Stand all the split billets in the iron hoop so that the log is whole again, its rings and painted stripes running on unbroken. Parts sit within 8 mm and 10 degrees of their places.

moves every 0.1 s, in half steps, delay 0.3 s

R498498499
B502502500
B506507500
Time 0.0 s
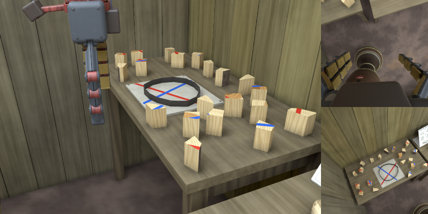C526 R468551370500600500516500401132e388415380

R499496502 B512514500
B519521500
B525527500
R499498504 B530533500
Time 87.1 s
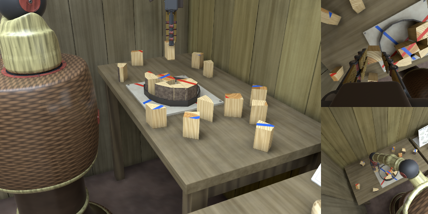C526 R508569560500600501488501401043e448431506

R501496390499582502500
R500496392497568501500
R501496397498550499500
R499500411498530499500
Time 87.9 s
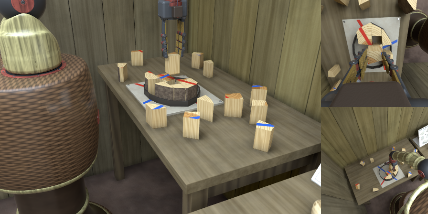C526 R507569515500600501407501463043e443423483

R499502497500500500500
hold
hold
R498500499499500502500
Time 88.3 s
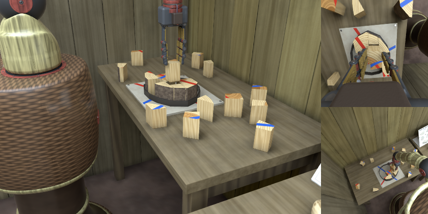C526 R508574509500600500406500466043e444424482

R500506500
R500510500
R498510499
hold
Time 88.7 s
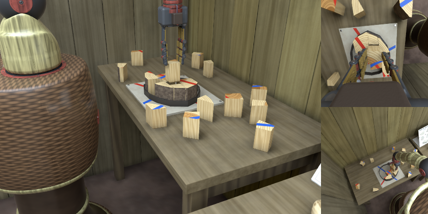C526 R507574509500600500406500466043e445424482

hold
hold
hold
R499512497
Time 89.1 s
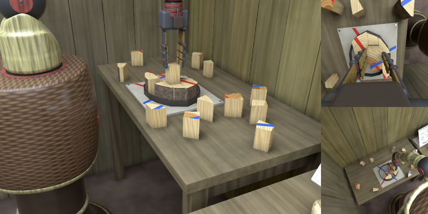C526 R507576509499600499406499466043e447426483

R499530497
R498540499
R500538500
R498538499
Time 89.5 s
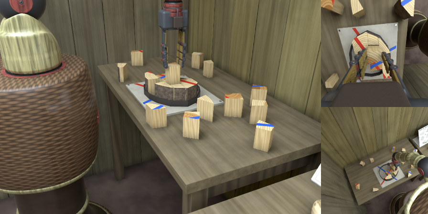C526 R507577509499600499406499466043e447426483

R497536498500500500500
R498524496
R499512497
R498506499
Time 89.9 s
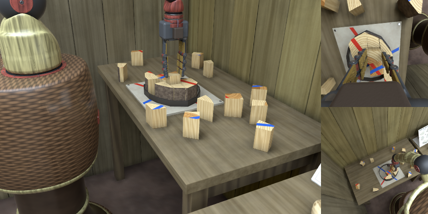C526 R508586509499600499406499466043e453431486

R498504499
hold
R499498497
hold
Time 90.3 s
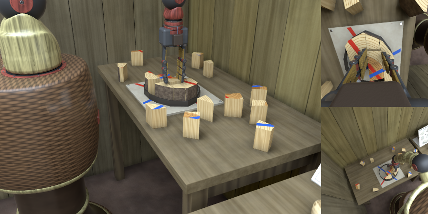C526 R507591509499600499406499466043e456433487

hold
R498498499500500500510
R498498499500500500505
hold
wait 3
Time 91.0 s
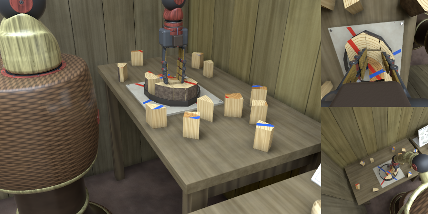C526 R508591509499600499406499466043e456434487

R499486497
R502464497
R525454495500496500500
R562466490500490500500
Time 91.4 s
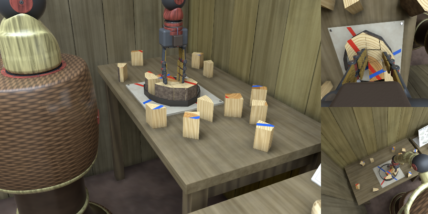C526 R508592509499600499406499466048e456434487

R593484487500482500500
R605496486500474500500
R608498485500468500500
R605498486500466500500
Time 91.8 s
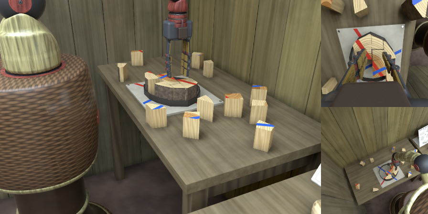C526 R514584508500600499407499463048e456432485

R605496486499464497500
R605498486501464496500
R605498486501466498500
R607498487501466498500
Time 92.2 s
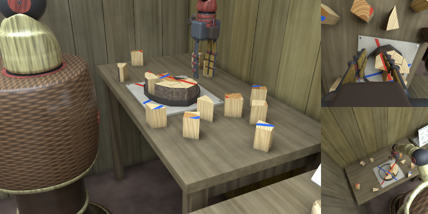C526 R537585505498600499418498443048e469439484

R607498487501466498500
R603498486501468496500
R593498487501476496500
R577500489499486497500
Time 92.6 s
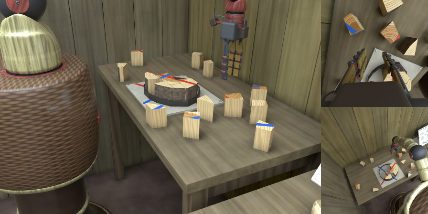C526 R560585503499600499435499424048e482449483

R556508492501492498500
R534516496
R516516498
hold
